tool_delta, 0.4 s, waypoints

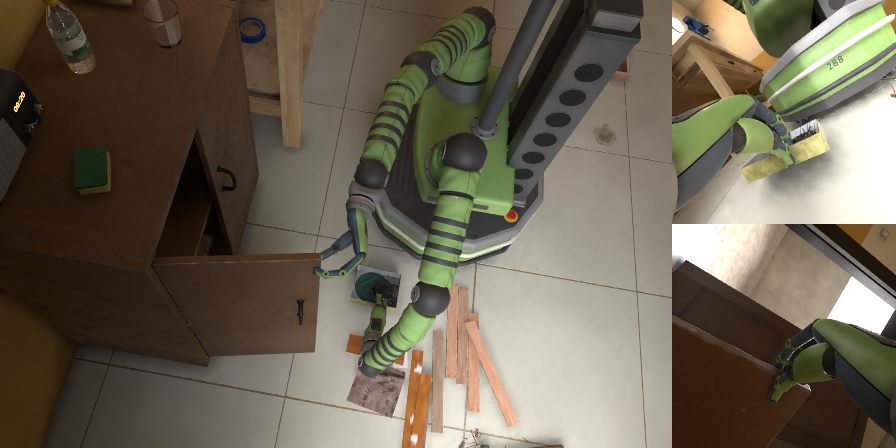R 15 1185 473, -82 3 -57, 57 0 -82, 20, tips 15 16 147, 24 50 144, 6 51 143. L 242 1947 629, 7 77 63, -10 63 -77, 5, tips 15 -33 146, 23 -52 144, 6 -53 145. Camera 2010, 4 90 44, 100 -5 0

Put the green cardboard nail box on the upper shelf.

R500500500499500500485t501518501i497488495m500494497 L493495495502499498495t502496500i499504498m500503498
